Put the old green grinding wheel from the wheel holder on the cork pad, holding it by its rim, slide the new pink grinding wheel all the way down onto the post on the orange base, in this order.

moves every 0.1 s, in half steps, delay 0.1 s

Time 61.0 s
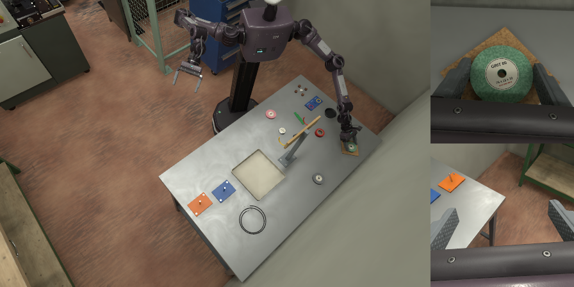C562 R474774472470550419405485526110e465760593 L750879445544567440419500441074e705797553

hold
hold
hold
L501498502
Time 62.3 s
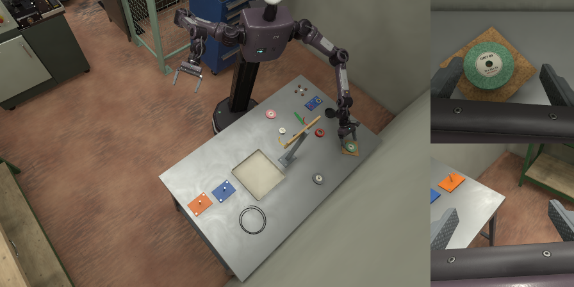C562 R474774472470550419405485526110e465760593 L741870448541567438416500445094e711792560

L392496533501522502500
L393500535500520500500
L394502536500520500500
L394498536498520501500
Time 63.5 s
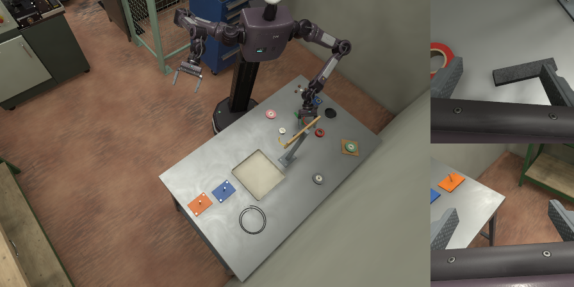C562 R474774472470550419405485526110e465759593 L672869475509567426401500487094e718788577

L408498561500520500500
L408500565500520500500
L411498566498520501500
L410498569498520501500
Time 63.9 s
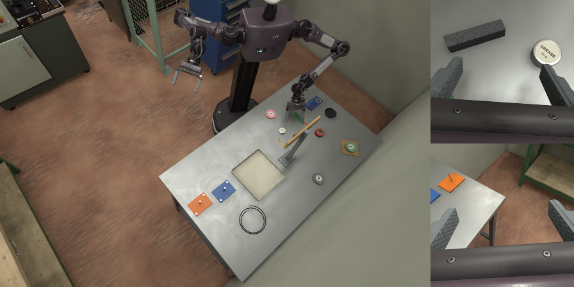C562 R474774472470550419405485526110e465759593 L652868488499567426400500502094e717791578

L413498569500518500500e488526488
L415498568500518500500e484530481
L418498566500518500500
L424500561500516500500
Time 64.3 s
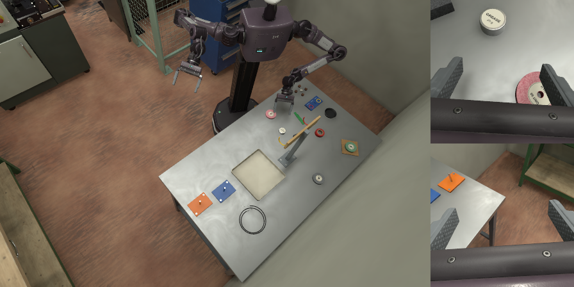C562 R474774472470550419405485526110e465760592 L632868503488567427401500516094e715796576

L442500548498512501500
L464500533498508501500
L484498516500504500500
L496498505
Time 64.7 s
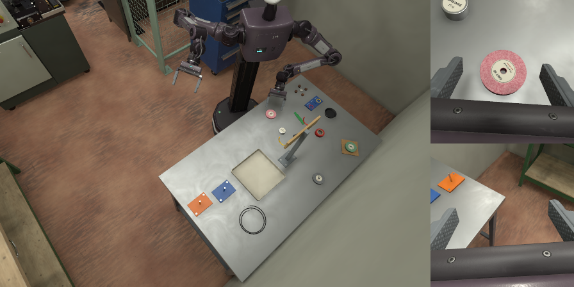C562 R474774472470550419405485526110e465760592 L621868512482567428403500524094e710804573

hold
hold
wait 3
L504500502
hold
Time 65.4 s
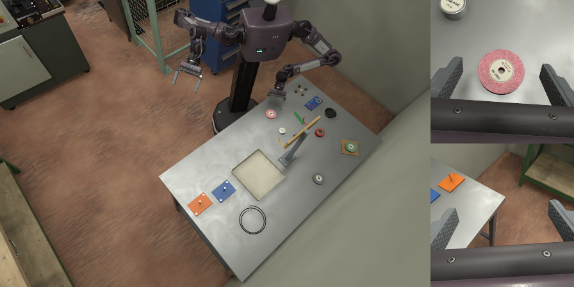C562 R474774472470550419405485526110e465760592 L621868512482567428403500524094e710805573

hold
hold
L497512495
L495526487
L494532482
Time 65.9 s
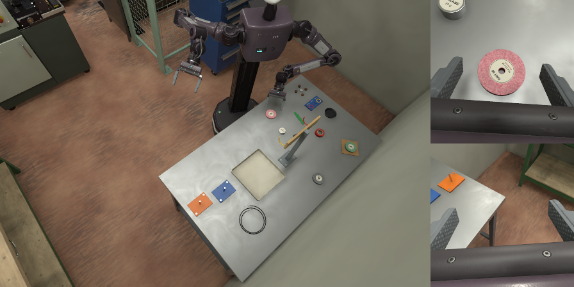C562 R474774472470550419405485526110e465760592 L620870511482567428403500524094e709805573

L494534485
L497530490
L499526494
L499524498
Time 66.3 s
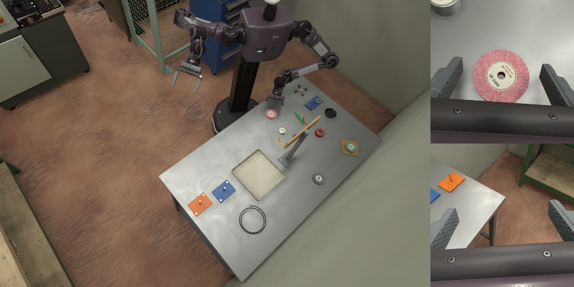C562 R474774471470550419405485526110e465760592 L619877507482567428403500524094e707808570

L498520501
L501512502
hold
hold
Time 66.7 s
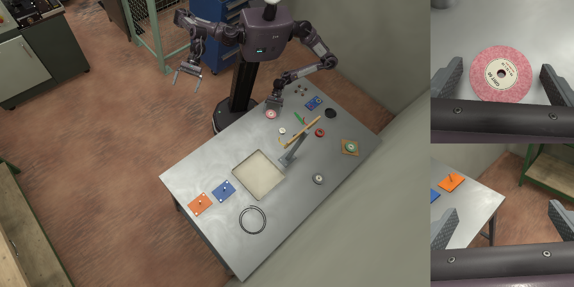C562 R474774472470550419405485526110e465760592 L619881507482567428403500524094e705810570

L502498503498500501466
hold
hold
hold
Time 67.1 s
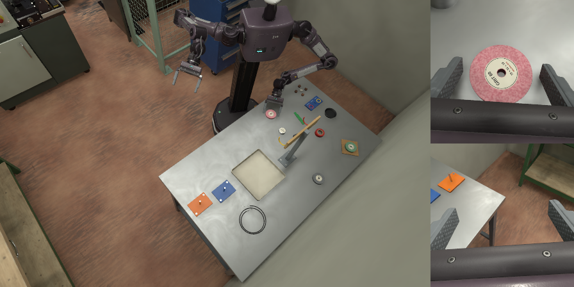C562 R474774472470550419405485526110e465760592 L619881507482567428403499524094e705810570

hold
hold
hold
hold
L501482502
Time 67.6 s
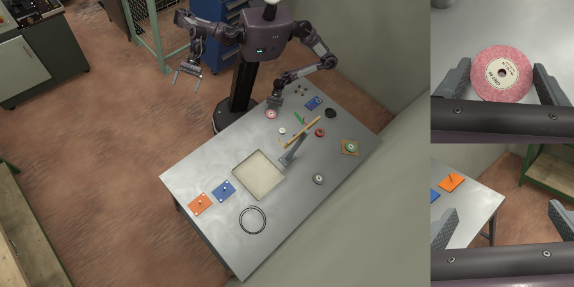C562 R474774471470550419405485526110e465760592 L619881507482567428403499524074e706810570

L503462498
L513448483
L525444464500496500500
L540448446500488500500
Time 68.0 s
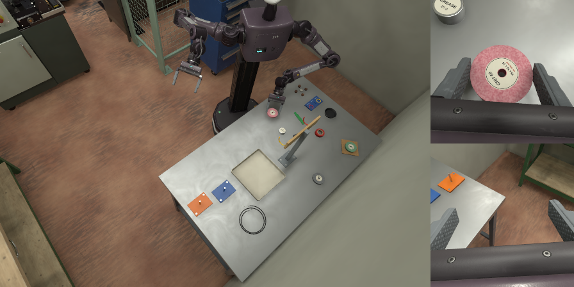C562 R474774472470550419405485526110e465760592 L621873504482567428403500524074e708806571

L551454433500482500500
L556460426500480500500
L557462423500482500500
L556464426500484500500
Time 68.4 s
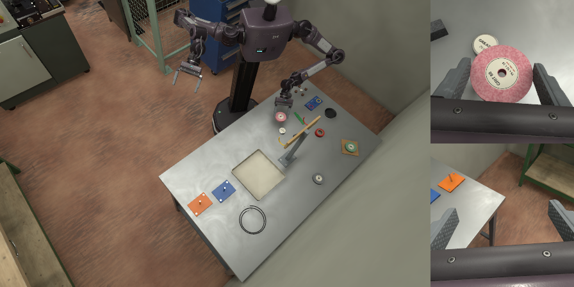C562 R474774471470550419405485526110e465760592 L632863488492567426401500511074e712800571

L557464427500484500500
L552466430500484500500e493496476
L547470438500484500500e491498473
L536478454500488500500
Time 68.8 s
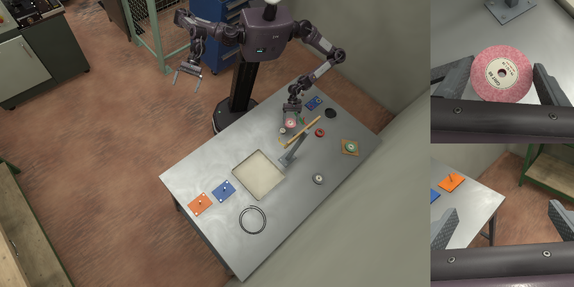C562 R474774472470550419405485526110e465760593 L644856472501567426400500498074e712798568

L522484471500494500500
L512492488
L504496500500498500500
hold
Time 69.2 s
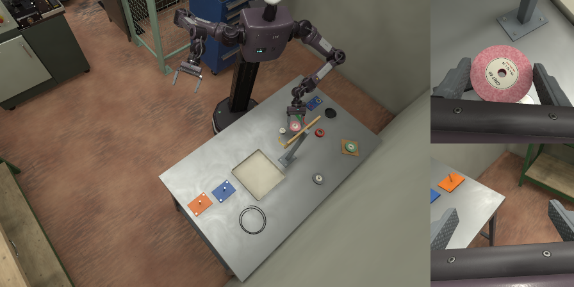C562 R474774471470550419405485526110e465760593 L648853466504567426400500494074e711798565

hold
hold
B503496494
B509488484
B516479472
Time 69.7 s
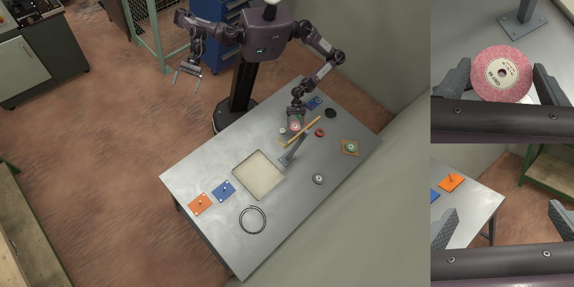C562 R473774472469550419405485527110e465760593 L647853466504567426400500494074e710798564

B522471462
B527464452
B531458444
B533452437
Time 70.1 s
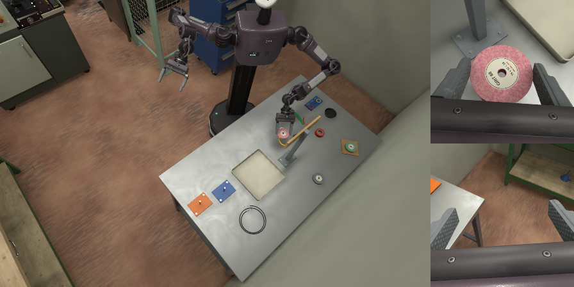C562 R450774474460550423409485537110e455760595 L622853449496567426400499505074e695799539

B535448433
B537446429
B538446428
B537447429
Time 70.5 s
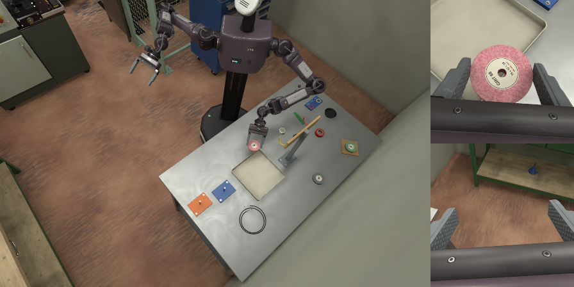C562 R408774487445550433418485555110e437760605 L571853427481567428403500525074e661798501

B536449432
B534452437
B531457443
B526463451
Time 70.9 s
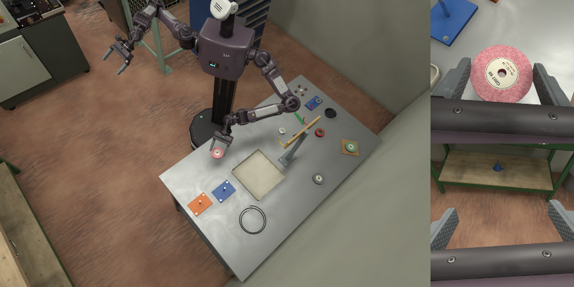C562 R368774508433550446431485571110e422760617 L515853415467567434411500545074e619798468

B521470460
B516478471
B511487481
hold
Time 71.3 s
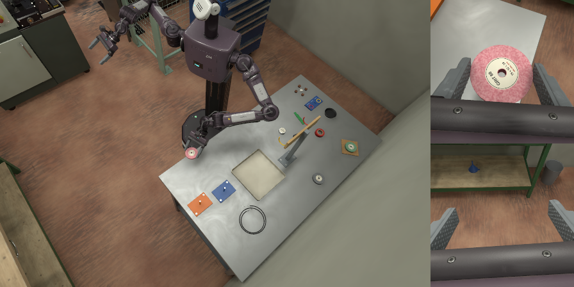C562 R346774525426550454441485579110e414760626 L480853414459567439417500556074e591798454

hold
hold
hold
hold
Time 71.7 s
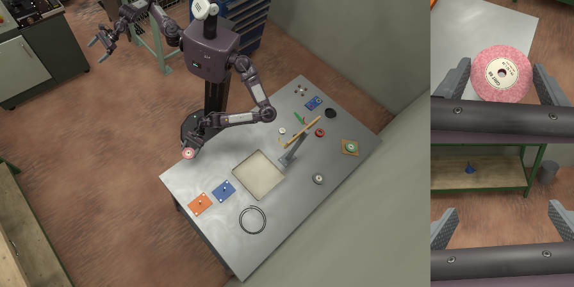C562 R346774526426550455442485580110e414760627 L479853414458567439418500557074e589798452

hold
hold
hold
hold
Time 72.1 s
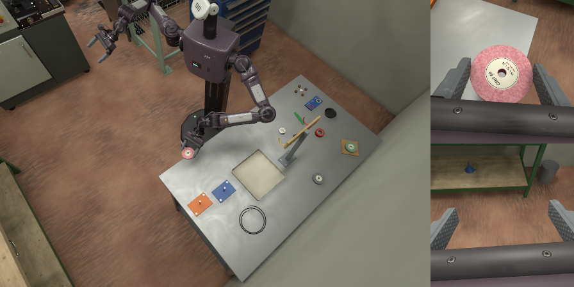C562 R344774526426550455442485580110e413760627 L477853414458567439418500557074e588798452

hold
L508500482500498500500
L513502455500494500500
L522504427500490500500
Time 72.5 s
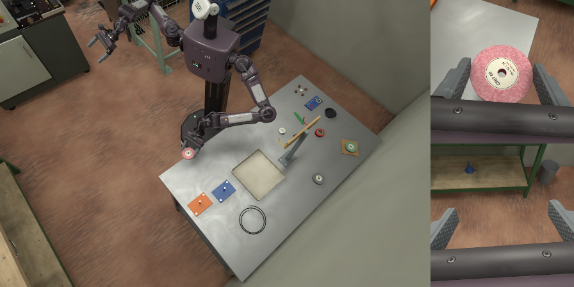C562 R345774527426550455442485580110e414760627 L478853412458567439417500556074e588798452

L530504408500488500500
L534504399499488503500
L533504395499486503500
L533504395500486500500
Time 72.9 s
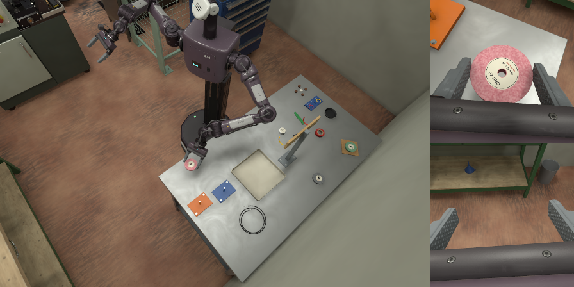C562 R345774526426550455442485580110e413760627 L484855393463567436413499549074e588797451

L533506395500486500500
L533506395498486501500
L532504396498486501500
L531504403500486500500
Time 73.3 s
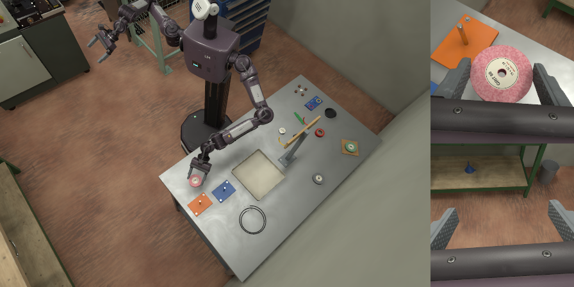C562 R345774526426550455442485580110e414760627 L491857369470567432408499540074e583797449

L530506413500484500500
L525506432
L517506450498494501500
L512508470
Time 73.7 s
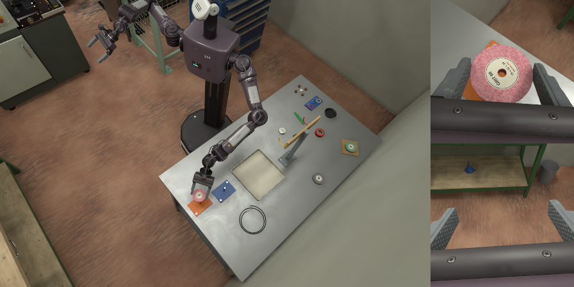C562 R345774526426550456442485580110e414760627 L497859350477567430405499531074e574797445

L505508485
L504506495
L503504501
L501502502
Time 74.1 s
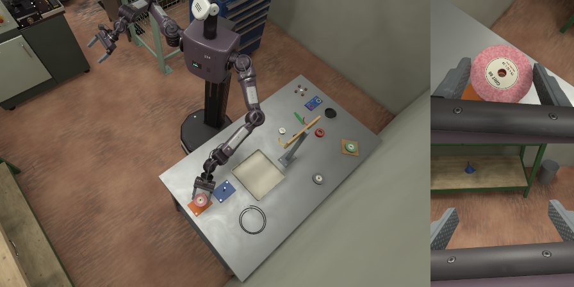C562 R345774526426550455442485580110e414760627 L498861345477567429404499529074e571798445

hold
hold
hold
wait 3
L502496503
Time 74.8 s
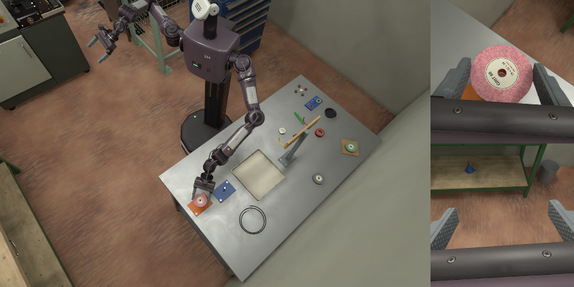C562 R345774526426550455442485580110e414760627 L498861345478567429404499529074e571798445

hold
hold
L503498501
hold
L500502500499500498500
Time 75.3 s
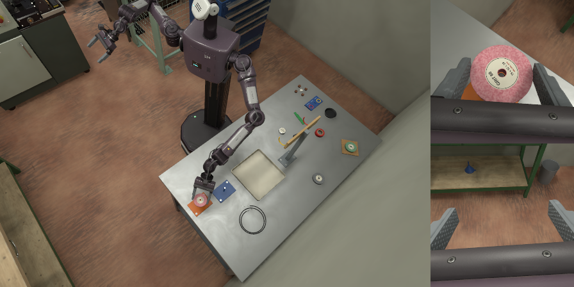C562 R345774526426550455442485580110e414760627 L498861345478567429404499529074e571798445

L500504500
L500504500
L503502501
L503504501
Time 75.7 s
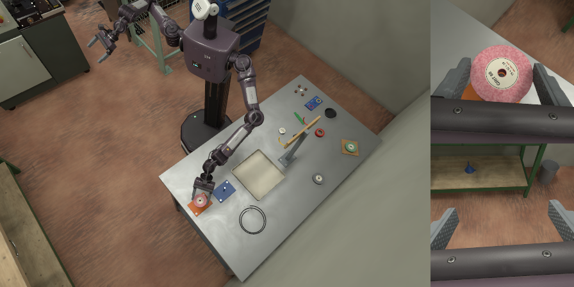C562 R345774526426550455442485580110e414760627 L498862345478567429404500529074e570798445

L504504502
L502506503
L501508502
L503506501
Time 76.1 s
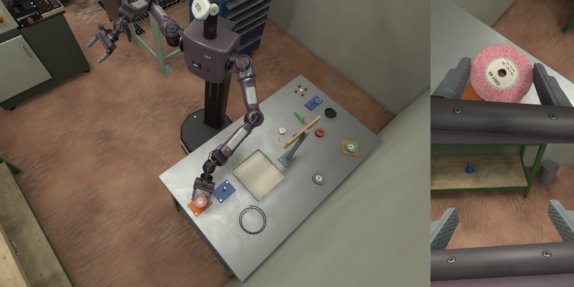C562 R345774526426550455442485580110e414760627 L498864345478567429404500529074e569799445

hold
hold
L503512501
L503528501
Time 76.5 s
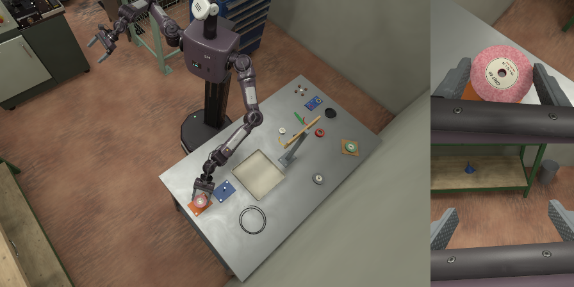C562 R345774526426550455442485580110e414760627 L498865345478567429404500529074e569799445

L503536501
L503536501
L503536501
L503534501498500501500
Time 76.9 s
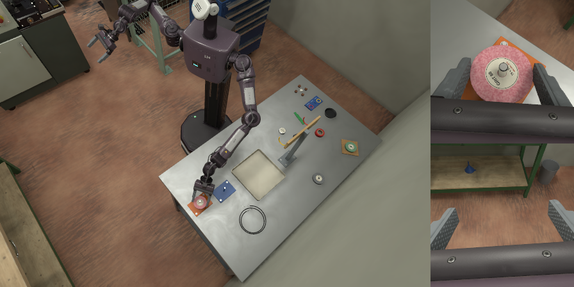C562 R345774526426550455442485580110e414760627 L498873345478567429404500529074e566801446

L503524501
L503516501500500500514
L503508501
hold
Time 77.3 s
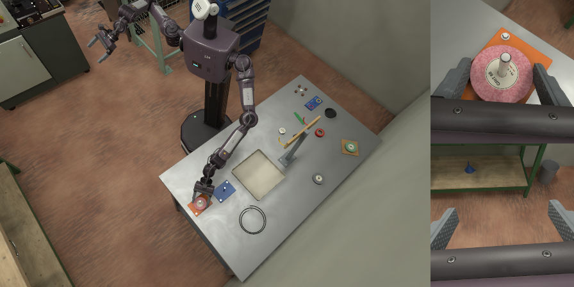C562 R345774526426550455442485580110e414760627 L498878345478567429404500529074e563803446

hold
hold
hold
hold
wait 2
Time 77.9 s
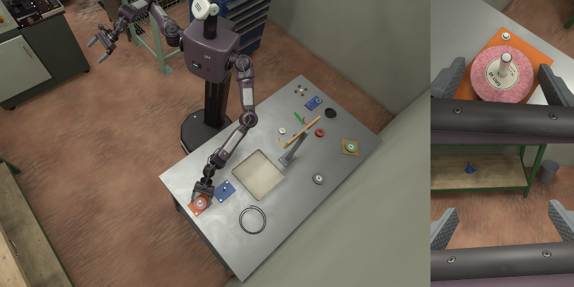C562 R345774526426550455442485580110e414760627 L498878345478567429404500529088e563804446

L505478509
L507454517500500500522
L514436536
L519426556
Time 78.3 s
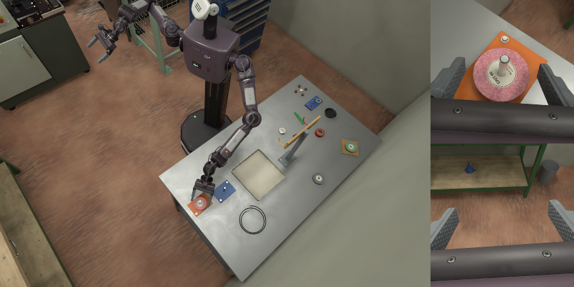C562 R345774526426550455442485580110e414760627 L499872347478567429404500529088e568802446

L524424565
L523430563
L517448553
L511466535
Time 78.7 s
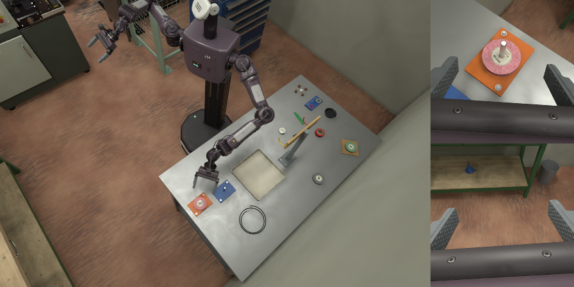C562 R345774527426550455442485580110e414760627 L503856361478566429404500529110e584796449

L505484516
L503496505
hold
L503498501
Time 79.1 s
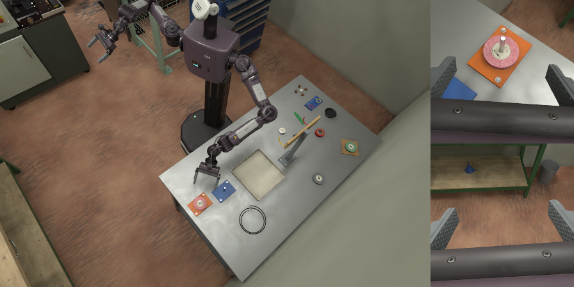C562 R345774526426550455442485580110e413760627 L504853364478567429404500529110e588795450

hold
hold
L501498502
hold
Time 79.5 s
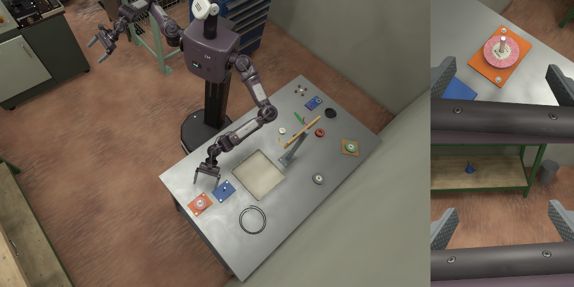C562 R345774526426550455442485580110e414760627 L504853364478567429404500529110e588795450

hold
hold
hold
hold
